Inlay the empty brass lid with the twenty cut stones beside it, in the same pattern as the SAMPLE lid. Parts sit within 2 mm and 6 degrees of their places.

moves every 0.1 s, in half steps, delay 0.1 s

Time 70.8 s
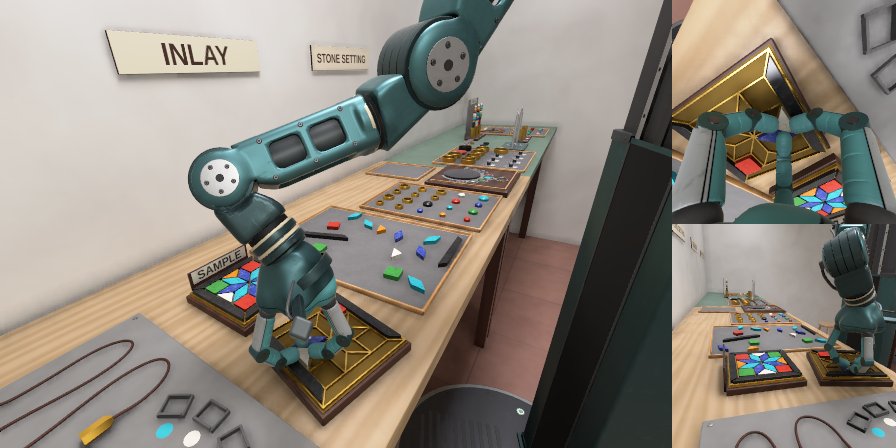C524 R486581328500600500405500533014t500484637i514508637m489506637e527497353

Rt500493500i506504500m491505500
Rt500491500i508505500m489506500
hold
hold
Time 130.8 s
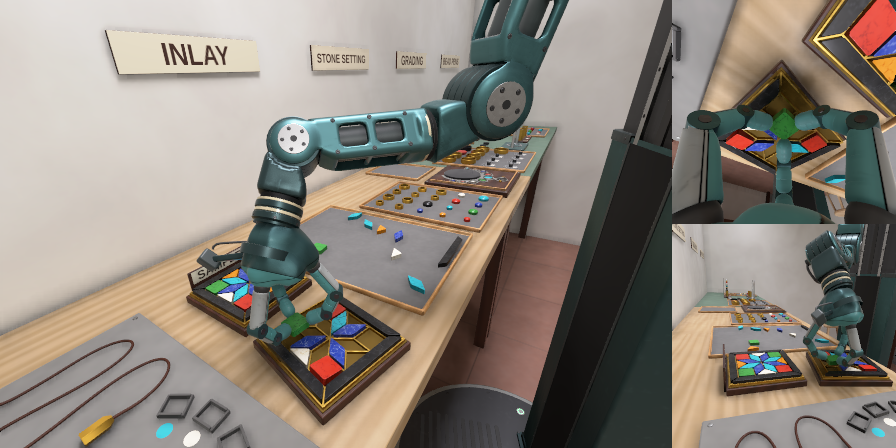C524 R482578337509600500550495586030t500477636i520511637m479512637e551509365

Ri488495493m512494493
R500500500i488495493m512494493
Ri488495493m512494493
Ri488495493m512494493
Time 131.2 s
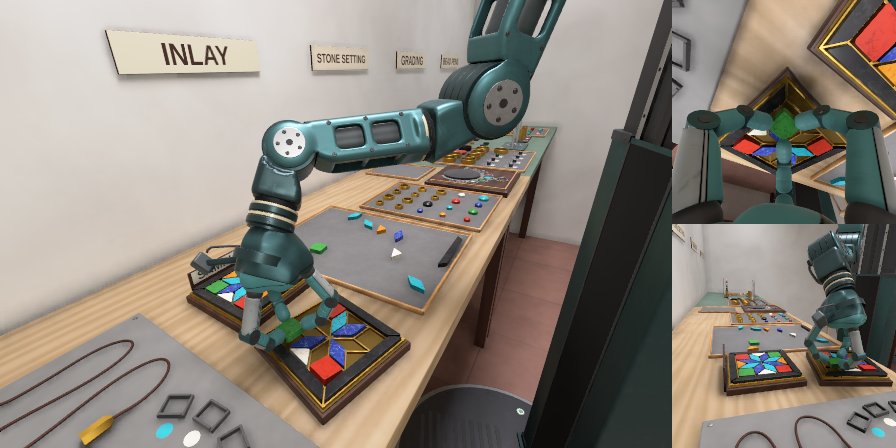C524 R481578336509600500552495585030t500477636i520511637m479512637e549508364

Ri488495493m512494493
Ri488495492m512494493
Ri488495492m512494493
Ri488495492m512494493
Ri488495493m512494493
R500502500i488495493m512494493
R498508502502500498500i487495493m512494493
R498514502504500498500i487495492m512494493
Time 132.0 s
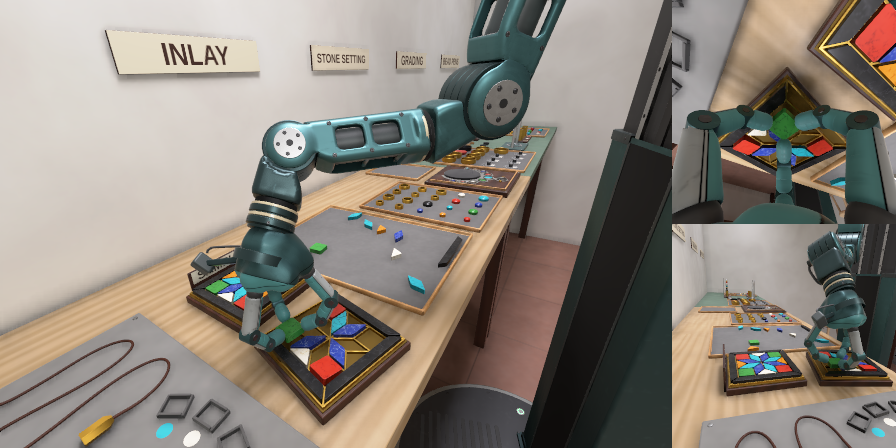C524 R481578336509600500552495585030t500477636i520511637m479512637e549508364

R498514502i487495492m512494493
R500510500i487495492m512494493
R498504500i487495492m512494493
R496502500500500502500i487495492m512494493
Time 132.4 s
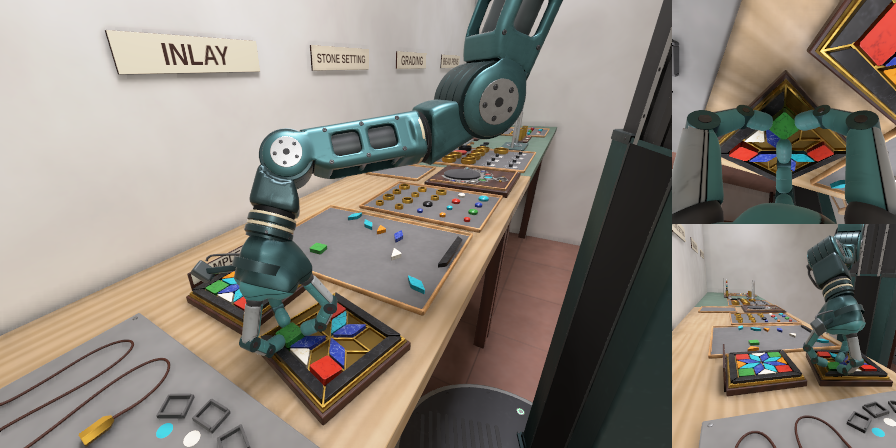C524 R481581336510600502552493585030t500477636i520511637m479512637e547508363

R498500500501500506500i487495492m512495493
R500500500501500512500i487495492m512495493
R500502500501500514500i487495492m512495493
R500500500501500510500i487495492m513495493
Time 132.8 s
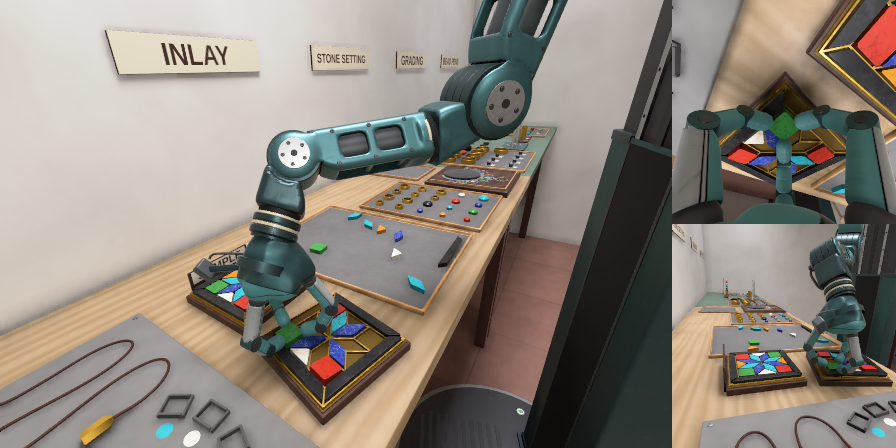C524 R481581336504600502552496585030t500477636i520511637m479512637e549509364

R500500500501500506500i487496492m512495493
Ri487496492m513495493
Ri487496492m512495493
Ri487496492m512495493
Ri487496492m512495493
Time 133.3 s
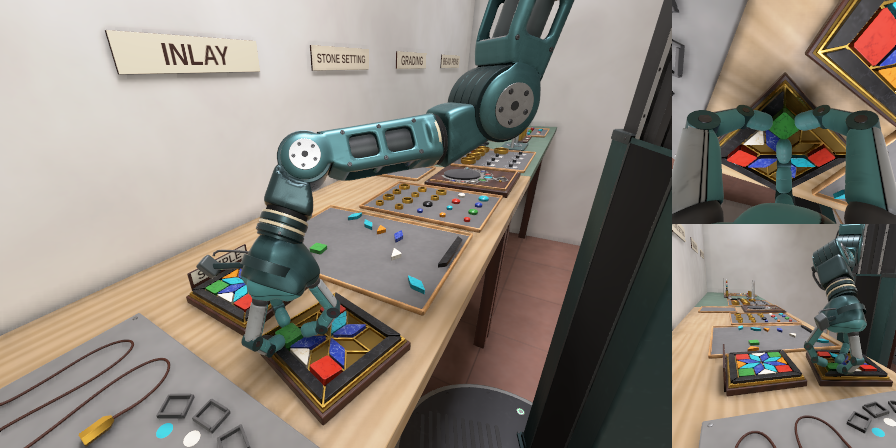C524 R480581336501600503552497585030t500477636i520511637m479512637e552509364

Ri487496492m513495493
Rt500504498i490497494m510496495
Rt500501499i496499498m503499498
Rt500499500i501500500m499500500
Rt500498500i501501500m499501500
Rt500497500i502501500m498501500
Rt500497500i503502500m497502500
Rt500497500i504502500
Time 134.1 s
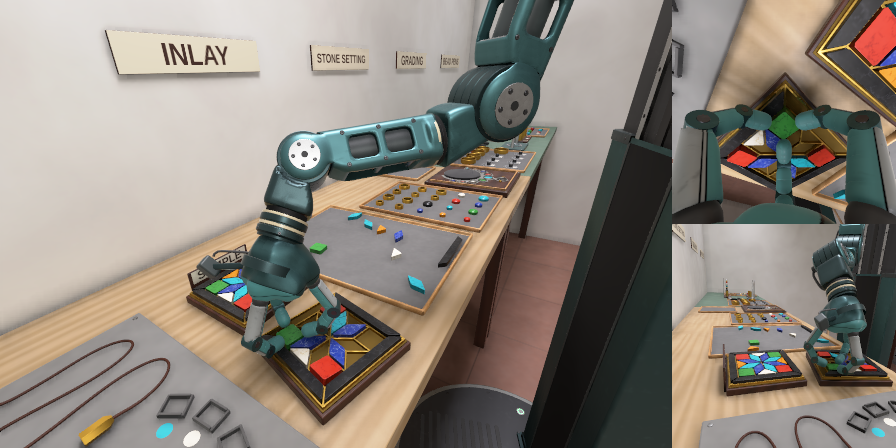C524 R480581336501600503552497585033t500475636i521512637m478513637e552509364

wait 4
Ri500500499
hold
hold
hold
R500496500t500503500i498499500m503498500
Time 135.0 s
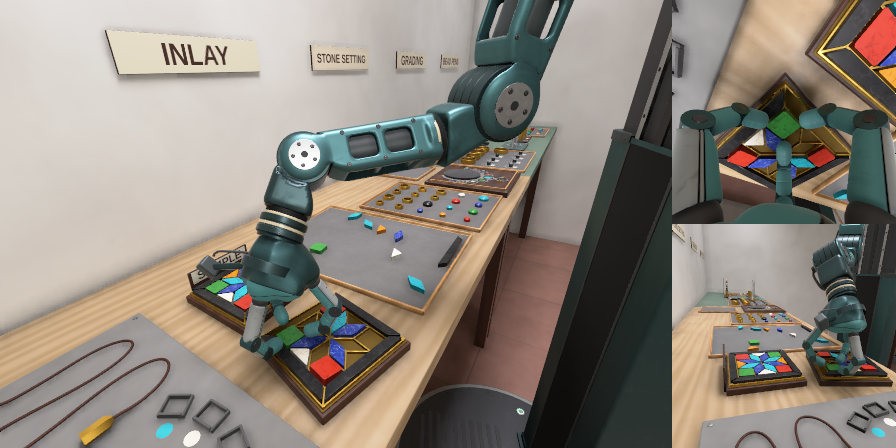C524 R480581336501600503552497585040t500472636i524514636m476514637e552509364

R502490498t500505500i496498500m505497499
R513486485498494500500
R527484467498488500500t500504500i496498500m504497500
R540488450498482500500i496498500m504498500
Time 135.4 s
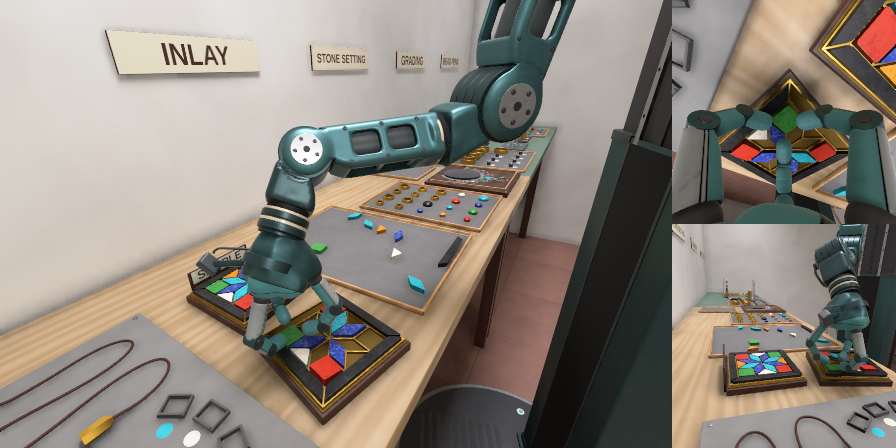C524 R482579334500600502550498587031t500476636i521512636m480512636e553510364

R547494439498478500500t500503500i496498500m504498500
R545502444498478500500t500503500i496498500m504498500
R538506452498482500500t500503500i496498500m504498500
R519506472498490500500t500504500i496498500m504498500
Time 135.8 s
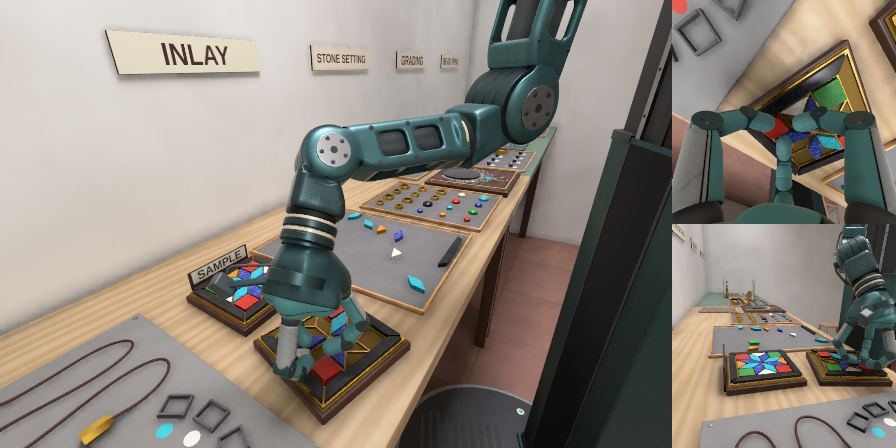C524 R491578323500600501537499593022t500480636i517510636m484509636e558510363

R507506489t500504500i496498500m504498500
Rt500504500i496498500m504498500
Rt500504500i496498500m504498500
Rt500504500i496498500
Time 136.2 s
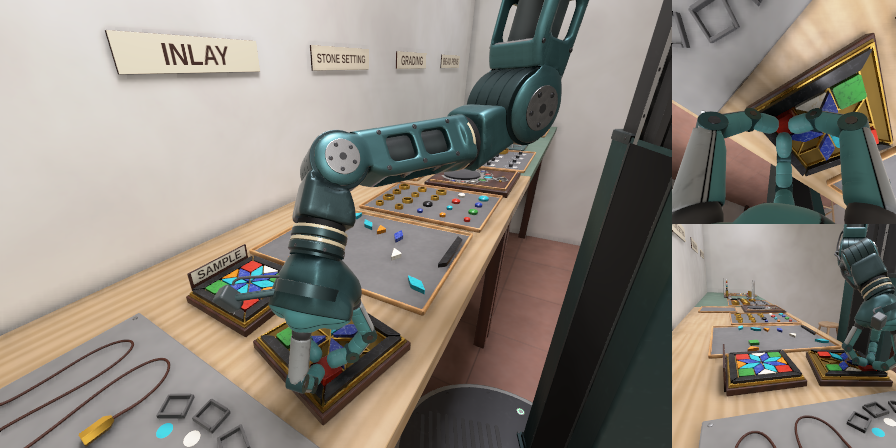C524 R493579320500600500534500594012t500484636i512507636m489507636e559510363

Rt500504500
Rt500501500i498499499m502499499
Rt500503498i495497497m505497497
Rt500501499i499499499m501499499
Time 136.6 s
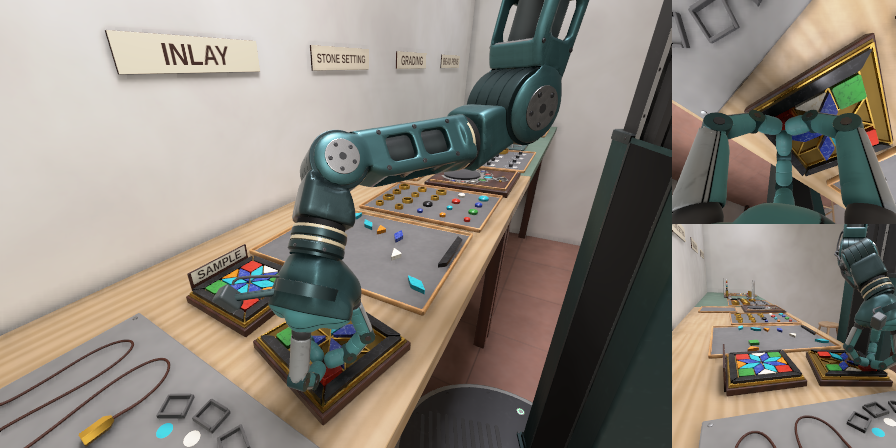C524 R493579320500600500534500594005t500488636i509505636m491505636e559510363

Rt500503498i496498497m504498497
Rt500500501i501501501m499501501
R502504502
R502506502498498500500
R504508504t500500501
R504506504
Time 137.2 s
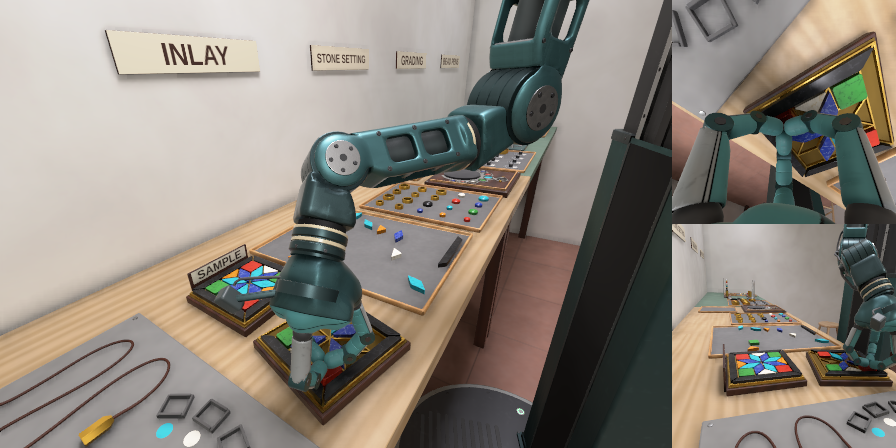C524 R493580321500600500534500594004t500490636i509505636m492505636e559511363

R507506505
R507506505
hold
R500498500
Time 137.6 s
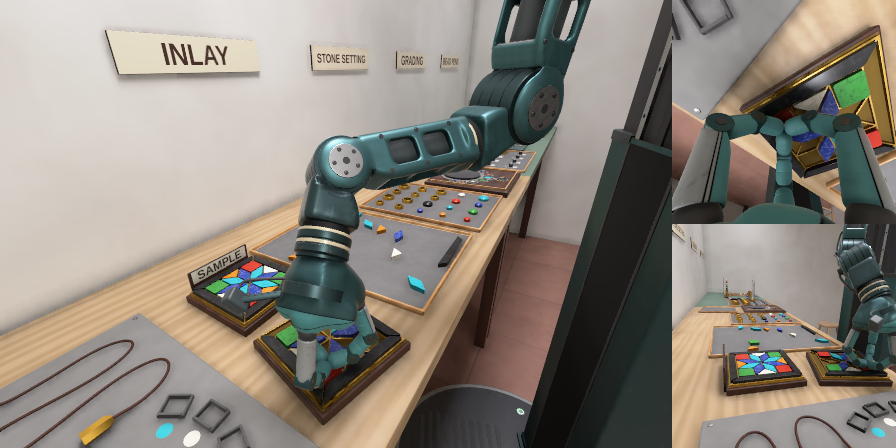C524 R494581322500600499533501594003t500490636i509505636m492505636e560511363

R500484500
R500472500
R500478500
hold
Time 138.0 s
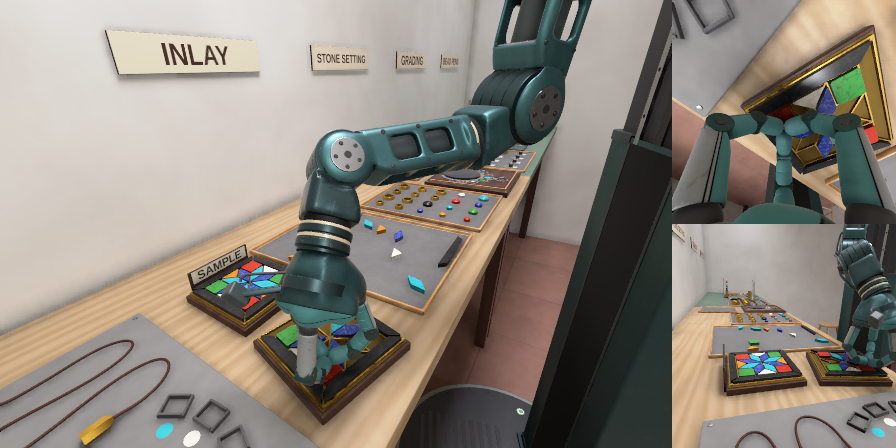C524 R494578322500600500533501594004t500490636i509505636m492505636e561511364

hold
R500500500
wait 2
R500498500t500494500i505503500m495503500
R498494504t500492500i507504500m493504500
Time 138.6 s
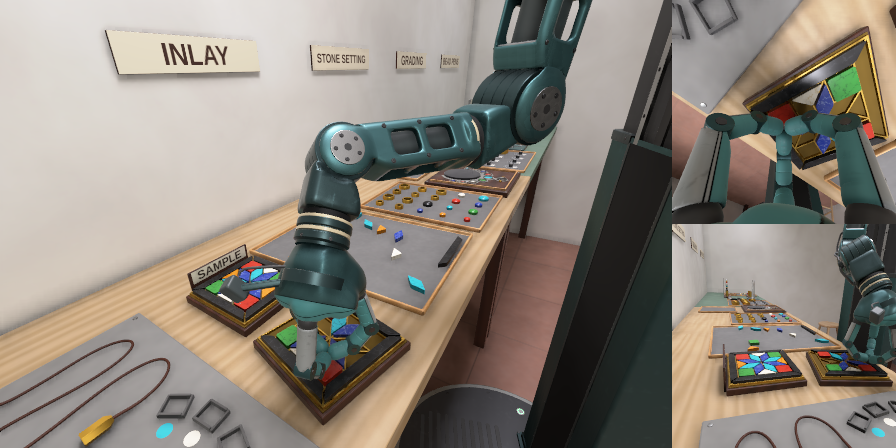C524 R494577322500600500533501594004t500490636i509505636m492505636e561511364

R496492516
R491490537
R484490570
R477492601
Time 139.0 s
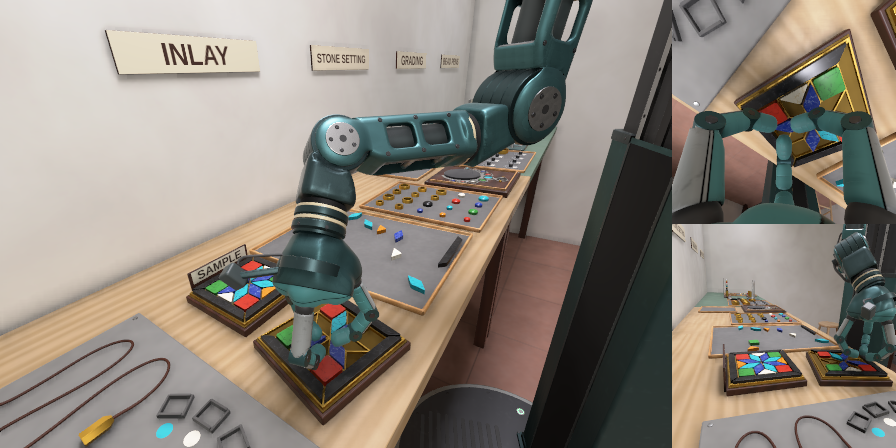C524 R493575327500600499533501594019t500482636i515509636m485509636e561511364

R469496623
R466498636
R465500642502502498500
R465500644
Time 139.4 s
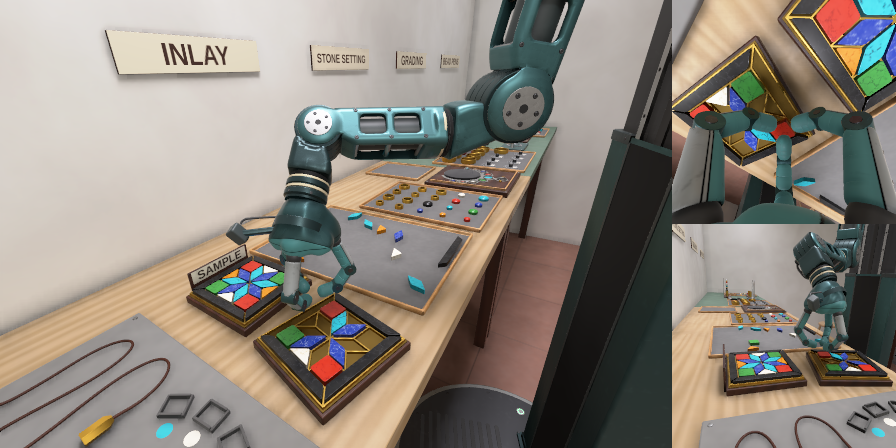C524 R487575352500600499534501594019t500482636i516509636m485509636e559511368

R463500644502500500500
R465502642502498500500
R468510632502496500500
R473516615502494500500
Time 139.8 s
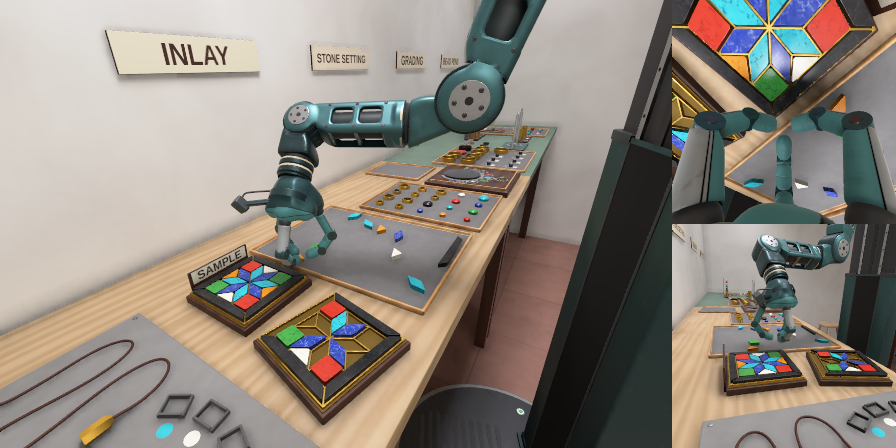C524 R480575382500600499533501594019t500482636i516509636m485509636e549508376

R480524584
R487528553
R494524525502498500500
R499516506
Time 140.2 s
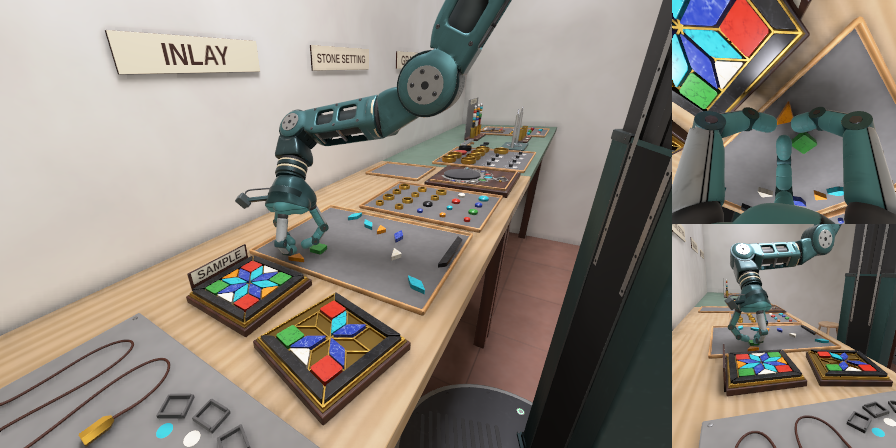C524 R476580397500600499531501595019t500482636i516509636m485509636e538503385

R500508500
hold
hold
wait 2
R498510498
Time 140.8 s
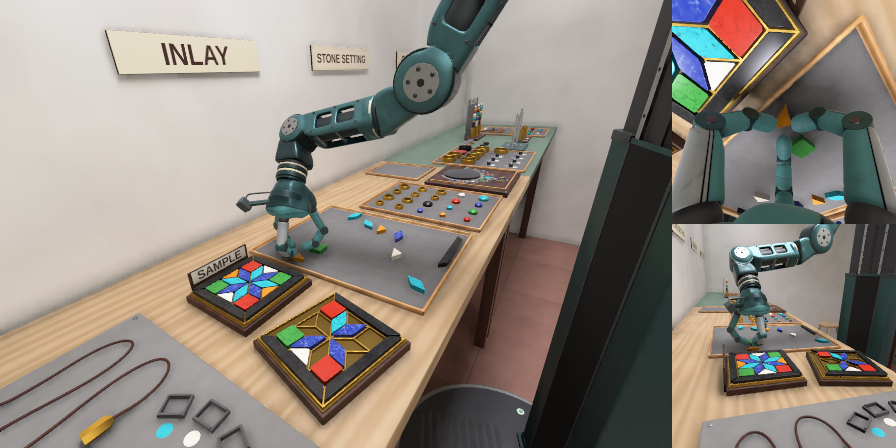C524 R476582398500600500530500595019t500482636i516509636m485509636e537502386

R498520498
R500520500
R500512500
hold
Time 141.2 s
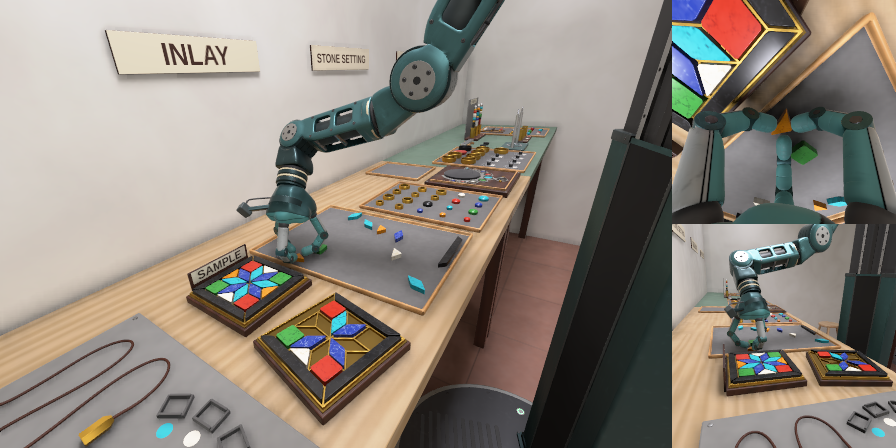C524 R476585397500600500530500595019t500482636i516509636m485509636e535501387

hold
hold
Rt500505500i496498500m504498500
hold
Rt500505500i496498500
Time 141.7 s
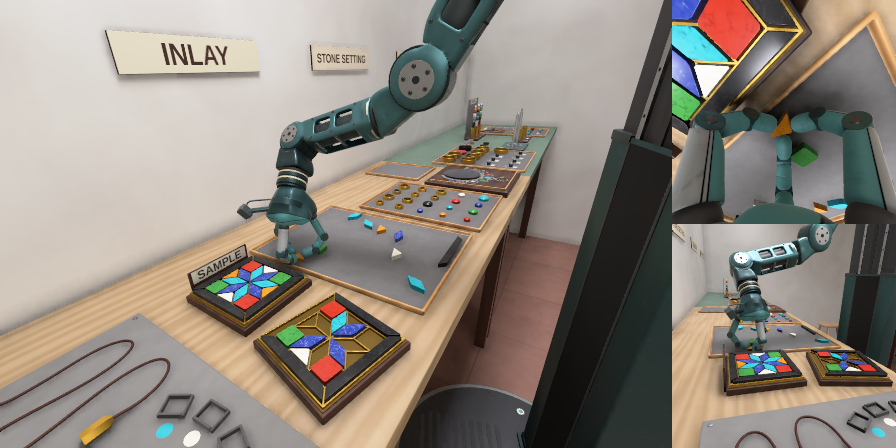C524 R476585397500600500530500595018t500483636i515509636m485509636e535501387

Rt500502500i500500501m500500501
Rt500502498i496498497m504498497
Rt500505496i492496494m508496494
Rt500507494i489494491m511494491
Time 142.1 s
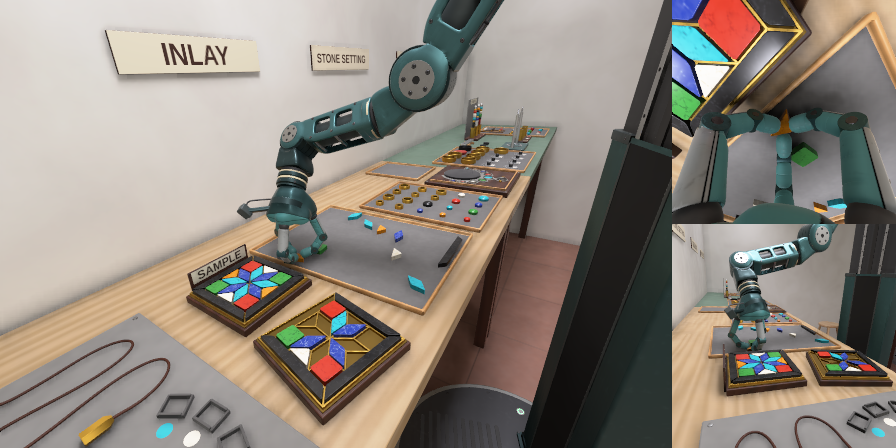C524 R476585397500600500530500595013t500486637i514508637m487508637e535501387

Rt500507495
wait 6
R500498500
R500494500
R500490500
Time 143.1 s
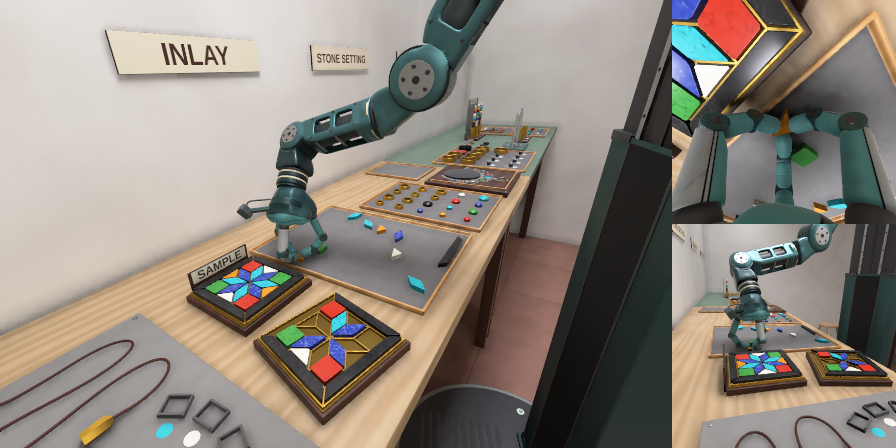C524 R476585397500600500530500595013t500486636i513508637m487507636e535501387

R500484500
R502476496500498500500
R505472486500496500500
R513472467500490498500
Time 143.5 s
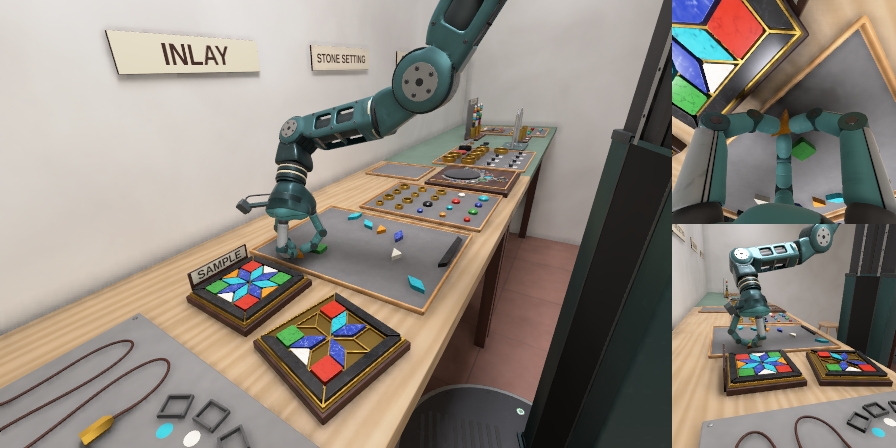C524 R476582397500600500530500595013t500486636i513508637m487507636e537502386

R519472450500482498500
R526476433498476498500
R529480421496472498500
R530490415496470498500
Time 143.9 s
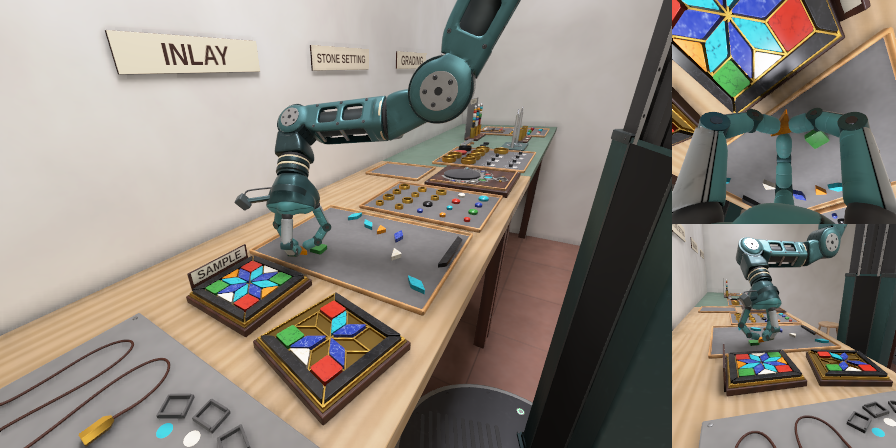C524 R479576388501600499519500598013t500486636i513508637m487507636e542505381

R530496413496466498500
R532502413496464496500
R532506413496464496500
R532508413494464499500
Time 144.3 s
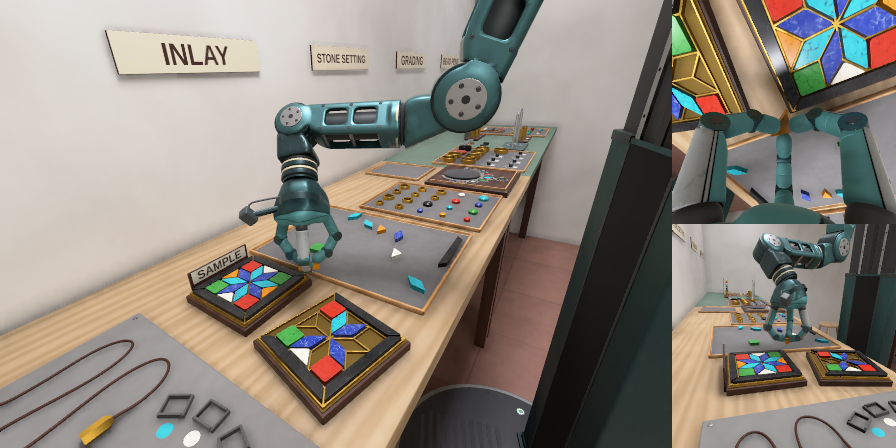C524 R486575370503600497495503600013t500486636i513508637m487507636e547508374

R532510413494462499500
R532508415494462499500
R530506417494462501500
R531506419494462501500
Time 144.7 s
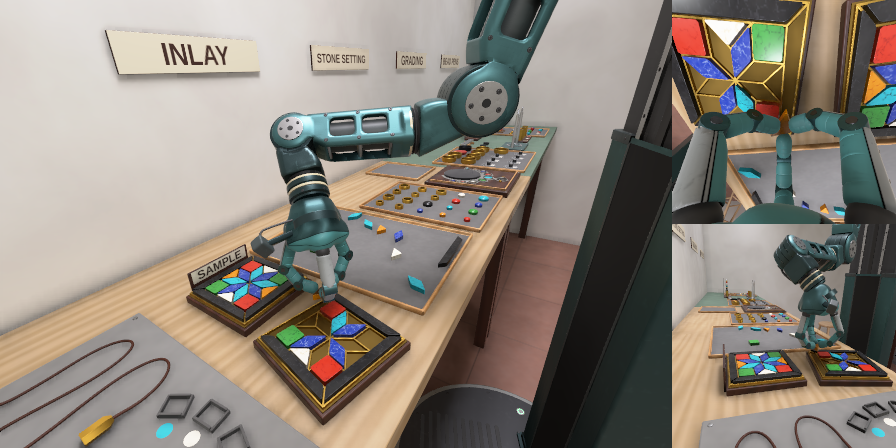C524 R493577352505600495469506595013t500486636i513508637m487507636e549509369

R531504419494462499500
R529504421494464499500
R525502427494468501500
R519504444496474500500
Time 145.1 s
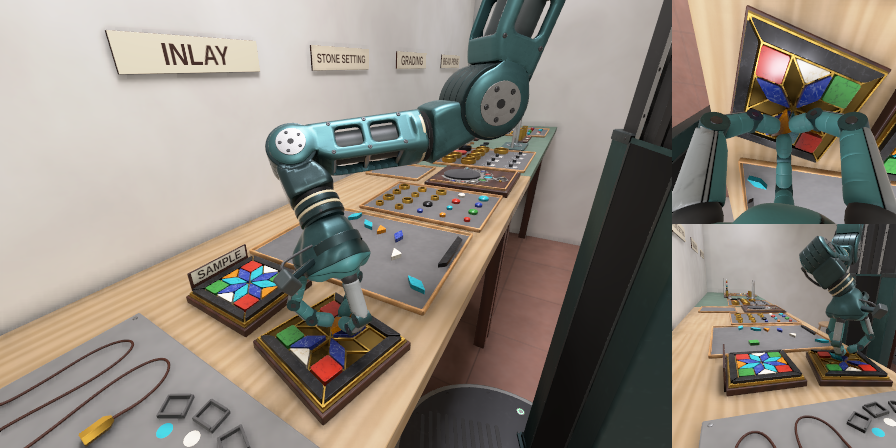C524 R499578335507600493445509583013t500486636i513508637m487507636e549509365

R513504463496484500500
R506504481498492500500
hold
hold
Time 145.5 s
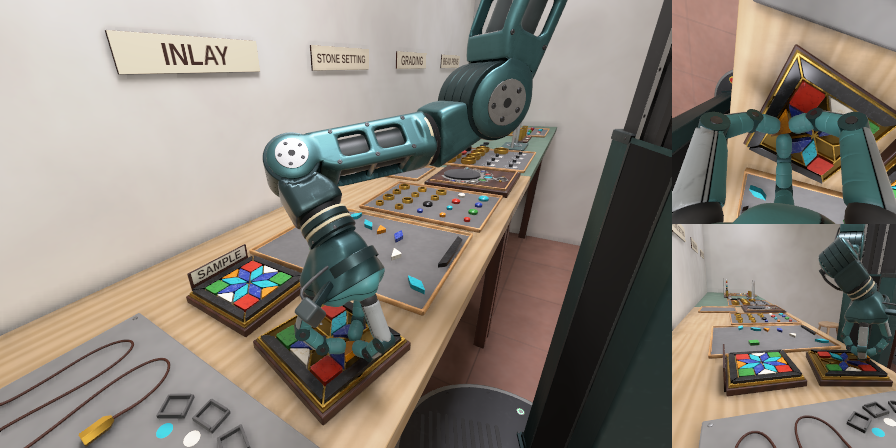C524 R502578326507599492434510575013t500486636i513508637m487507636e548508362

Rt500506496i489494491
hold
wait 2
R500508502498500498500
R502516502496500498500
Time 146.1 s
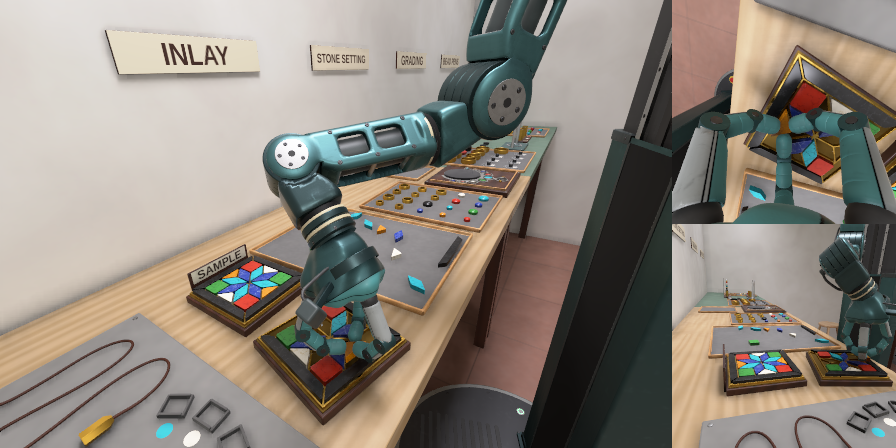C524 R502579326507599492434511575013t500486636i513508637m487507636e548508362

R500514502496500498500
R500508500
R498502500
R498502502502500502500
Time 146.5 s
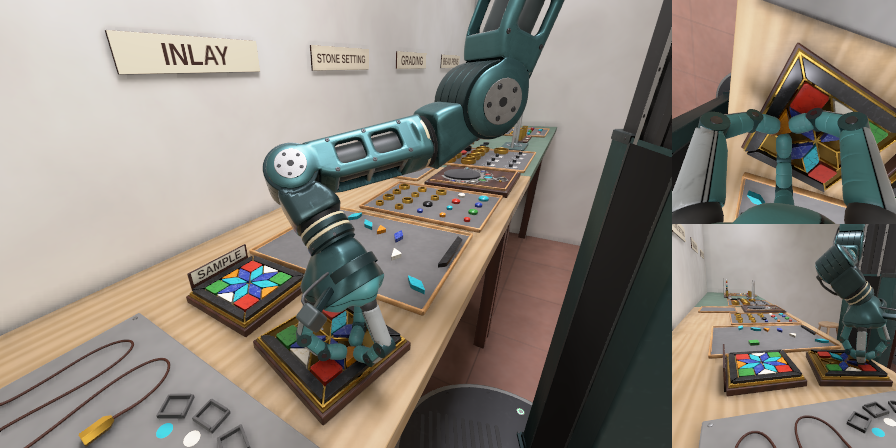C524 R502581327508599490434513574013t500486636i513508636m487507636e547508362

R498502502507500505500
R500502500511500509500
R502500498511500509500
R502500498509500507500
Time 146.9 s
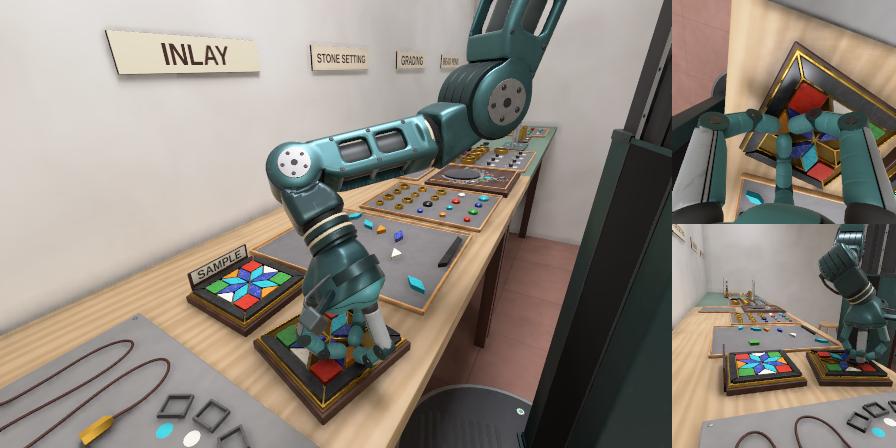C524 R502581327505600494434508575013t500485637i513507636m488507636e549508362

hold
hold
hold
Rt500504498i495497497m506497497
Rt500501500i499500500m501500500
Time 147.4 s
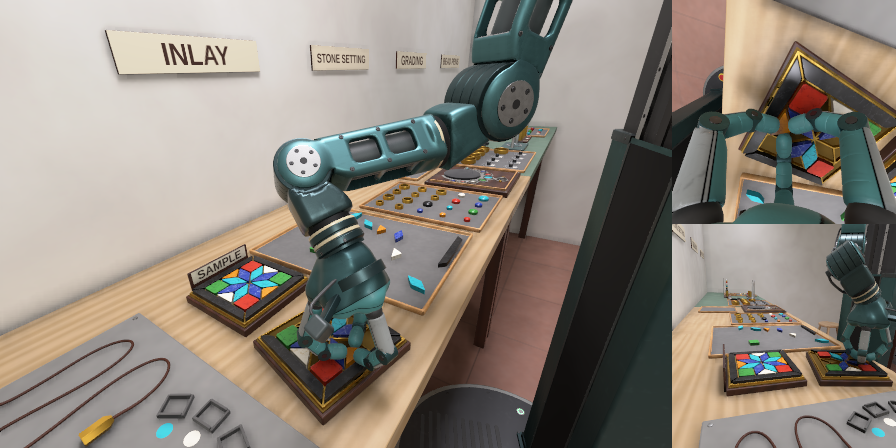C524 R502581327502600498434503575013t500485637i513507636m488507636e550509361

Rt500499500i501500500m499500500
Rt500498500i502501500m498501500
Rt500497500i503502500m497502500
Rt500496500i503502500m497502500
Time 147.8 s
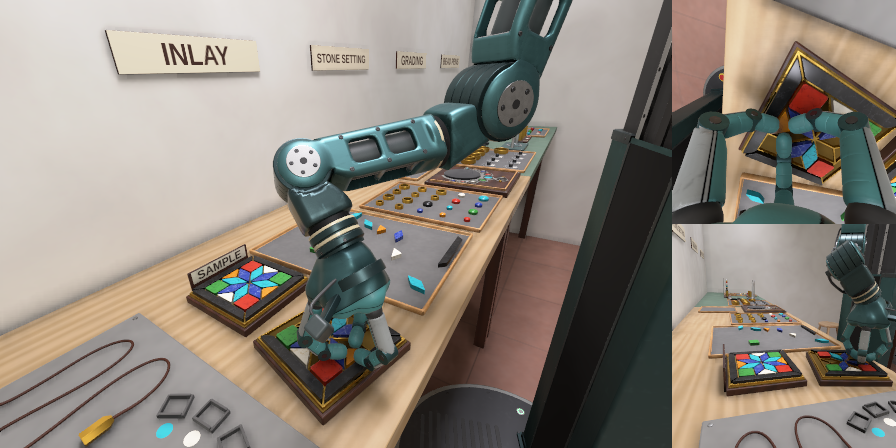C524 R502581327502600498434503575014t500484637i513508636m487507636e550509361

Rt500491500i507504500m493504500
Rt500485501i511507500m489507500
Rt500488500m489506500
Rt500492499i507504500
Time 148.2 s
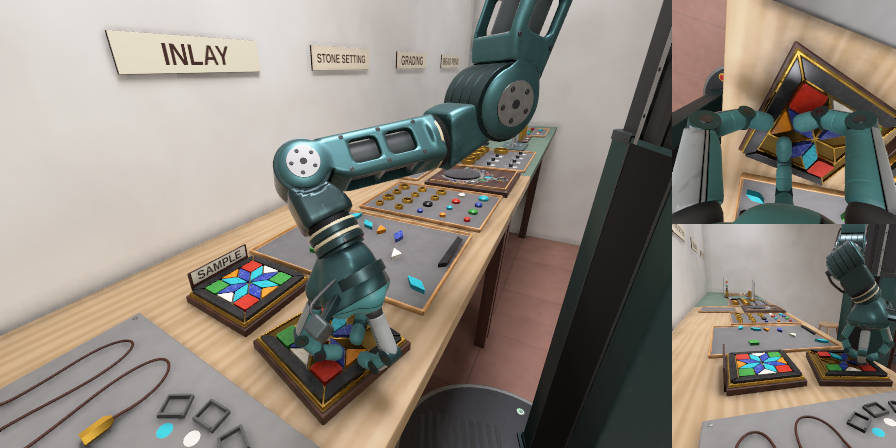C524 R502581327502600498434503575030t500475637i520511636m480511636e550509361

Rt500496499
Rt500499500
R500498500t500501500
R500492500
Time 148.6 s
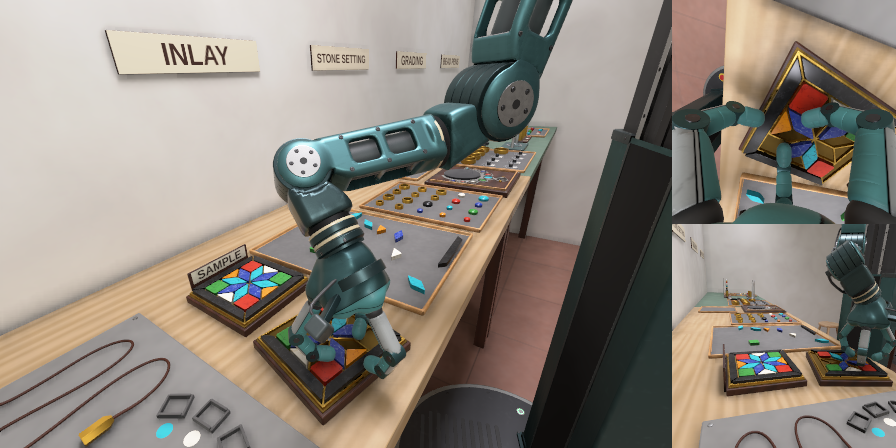C524 R502581327502600498434503575046t500467636i526515636m473516636e550509361

R500484504t500501500
R499476510
R495474529502504500500
R489476555502510500500
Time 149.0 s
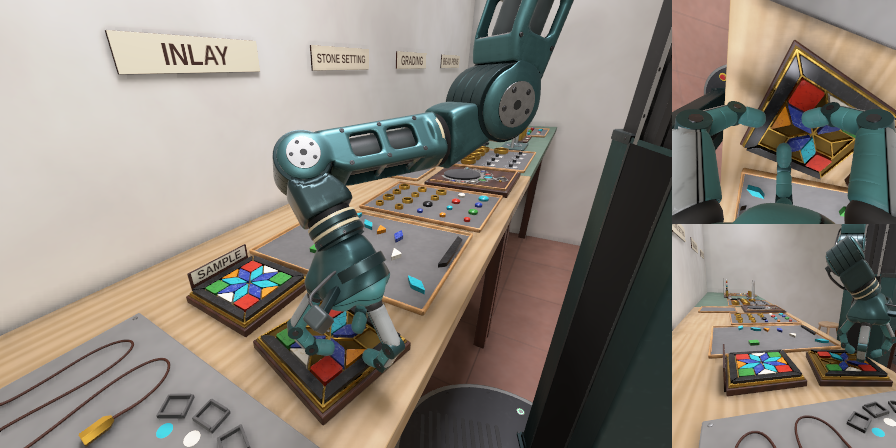C524 R502578328502600498434503575046t500469636i527515636m473516636e551509362

R484482584500516502500
R478492611500522502500
R476498627500526504500
R474500635502528504500
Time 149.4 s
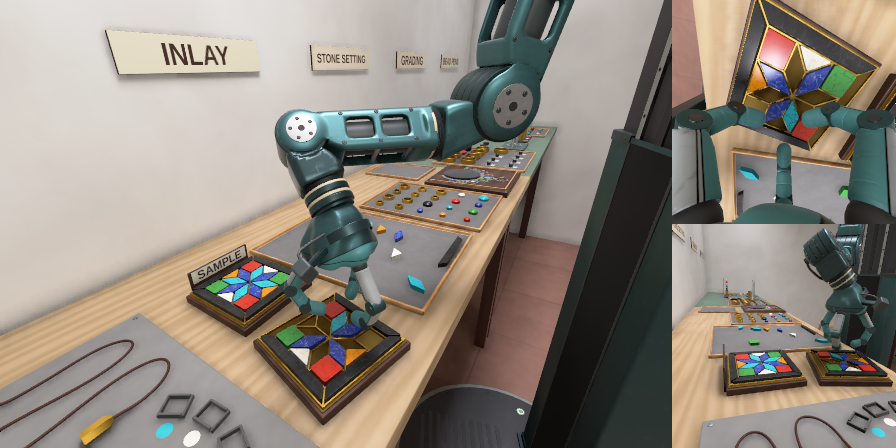C524 R499575343500600498442502581046t500469636i527515636m473516636e554510366

R475500637503528506500
R473502637505526506500
R473502637505524506500
R473500637504522502500
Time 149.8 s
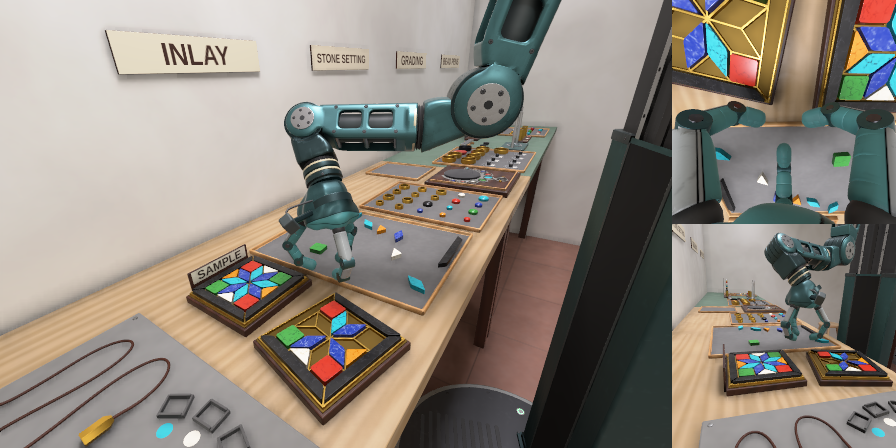C524 R493575371497600498459500591046t500469636i527515636m473516636e552509373

R474504629504518500500
R477512615504514498500
R480522588502510496500
R486528562499506494500
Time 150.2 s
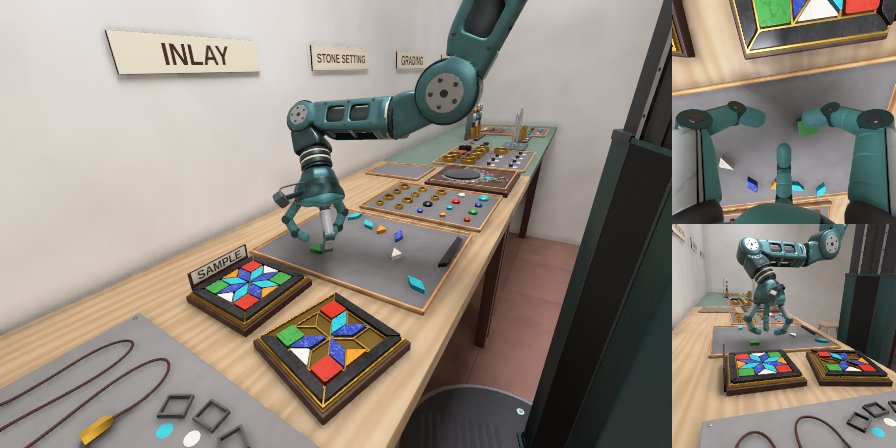C524 R488576398496600500471499596046t500469636i527515636m473516636e543505384

R493526533
R497520512500502496500
R500512502
hold
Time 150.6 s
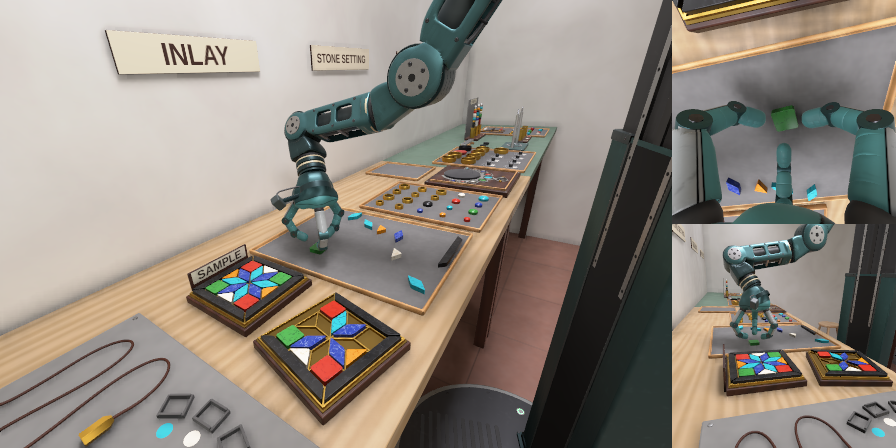C524 R487581406500600499474501597046t500469636i527515636m473516636e535500391

hold
hold
hold
hold
R500512500500498500500t500504500i496498500m504498500
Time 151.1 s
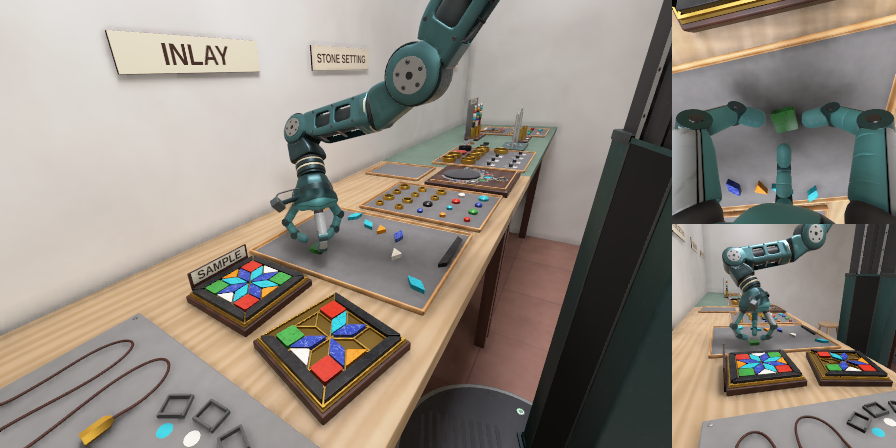C524 R486582406500600500475500597046t500469636i527515636m473516636e534499392

R500520500
R500518500t500504500m504498500
R500510500t500504500i496498500m504498500
Rt500504500i496498500m504498500
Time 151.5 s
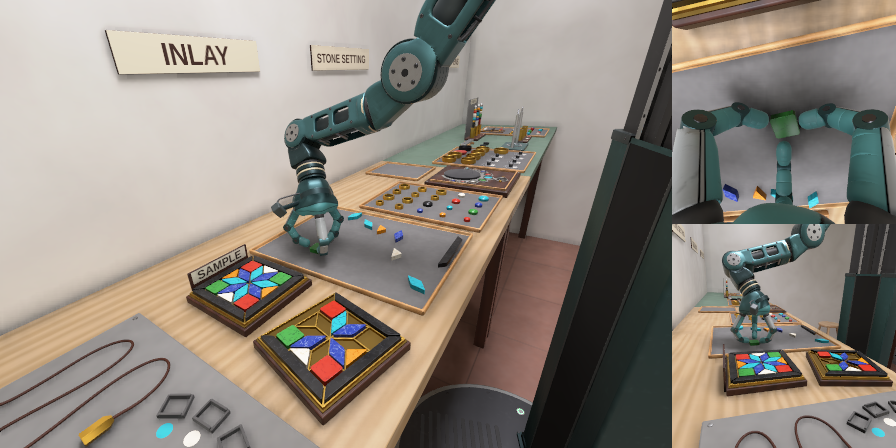C524 R487585406500600500474500597038t500472636i523513636m476514636e532498393

Rm504498500
R500500500t500503500i496498500m504498500
Rt500503500i496498500m504498500
Rt500500499i498499499m502499498
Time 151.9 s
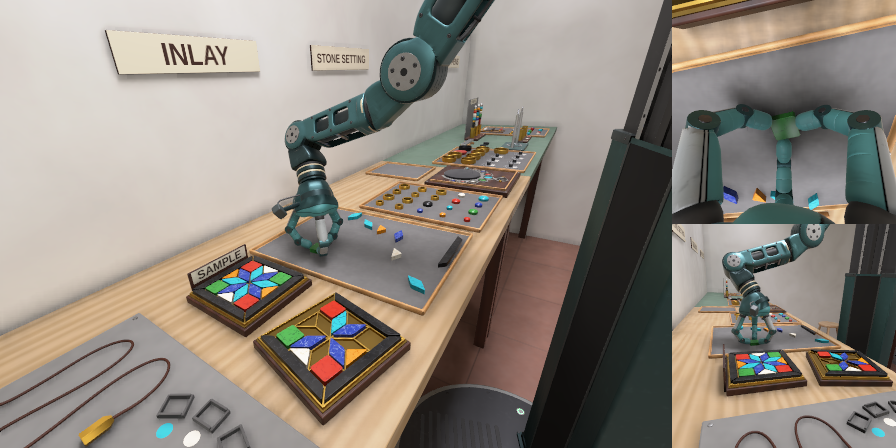C524 R487585406500600500474500597030t500476637i520512637m480512637e532498393

Rt500503497i495497496m506497496
Rt500506495i491495493m509495493
Rt500507496m510494494
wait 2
R500498500
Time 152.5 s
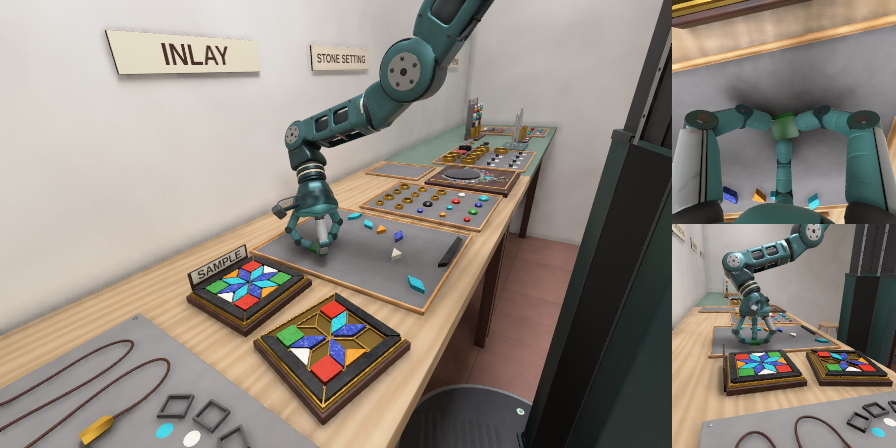C524 R487585406500600500474500597030t500476636i520511636m480511636e532498393

R500496500
R500490500
R500482498
R499476492
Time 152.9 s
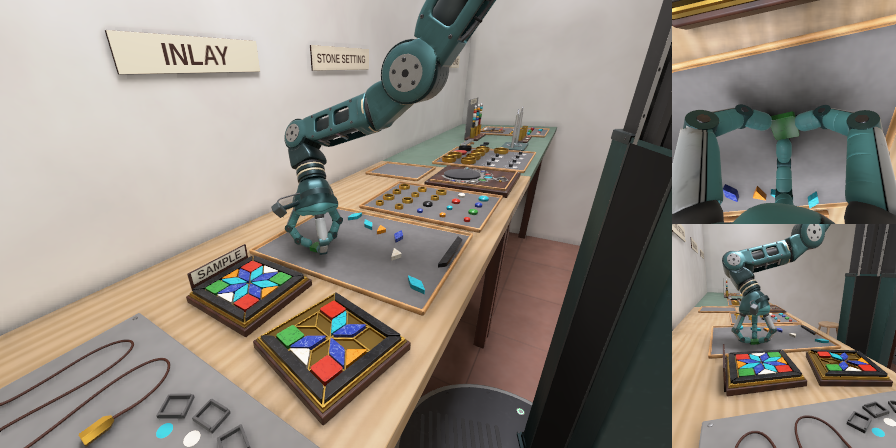C524 R487584406500600500474500597030t500476636i520511636m480511637e533498392

R496472480500502500500
R494470456500504500500
R492470434498508500500
R496474414498510500500
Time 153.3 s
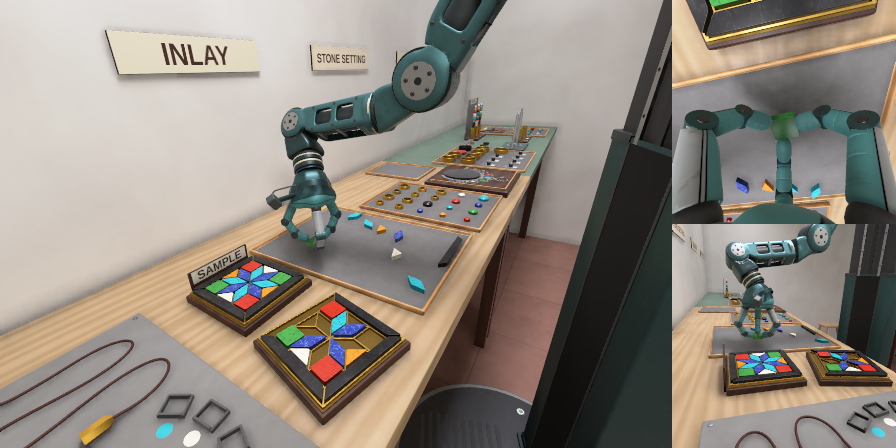C524 R486578400500600499476501597030t500476636i520511636m480511637e536501388

R499478406496510500500
R505486401496510500500
R509496403496510500500
R515504406496512500500
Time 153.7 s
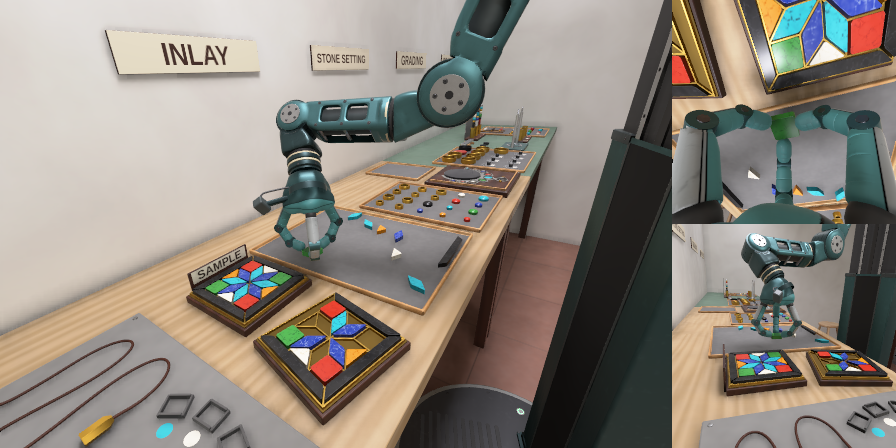C524 R486574381500600498483502599030t500476636i520511636m480511637e544506379

R520508410496512500500
R526510411496510500500
R530512415496510500500
R535510418494510501500
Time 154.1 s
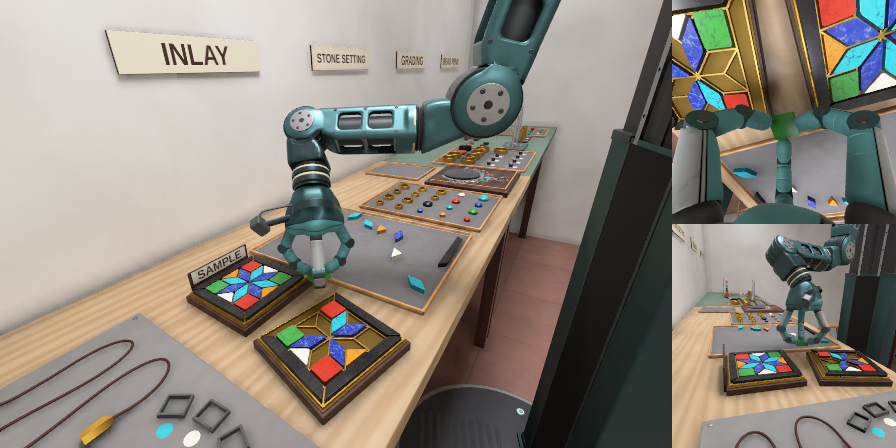C524 R490576362500600496491504599030t500476636i520511636m480511637e552509372

R539506420494510501500
R543504426496512500500
R546504429496512500500
R548504435496510500500
